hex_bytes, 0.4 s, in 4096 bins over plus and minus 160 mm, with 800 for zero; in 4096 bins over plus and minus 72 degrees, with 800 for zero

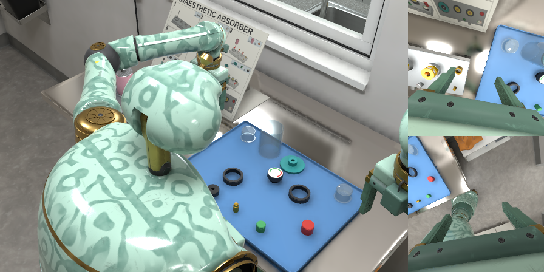R 310 632 491, 0 100 0, 55 0 -84, 110. L 14 851 1143, 0 100 0, 70 0 -71, 86. Base. Camera 993, 0 66 75, 100 0 0

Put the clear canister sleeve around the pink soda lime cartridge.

8008008008008008000009C3C477DC800800800374800800800
